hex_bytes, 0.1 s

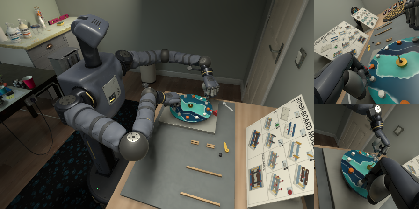R 64 653 765, 22 95 20, 86 -29 42, 0, tips 21 44 80, 18 45 124, 6 44 74, -10 40 66, -22 39 60. L 259 654 814, -2 95 -30, -18 29 94, 0, tips 21 -44 80, 17 -48 124, 6 -44 74, -10 -40 66, -22 -39 60. Base. Camera 742, -3 64 77, 100 5 0

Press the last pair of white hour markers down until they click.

800800800800800800FFF8008008007FA80E805800800800800800800800800800800800800800800800FFF8008008007FF7EE802800800800800800800800800800800800800
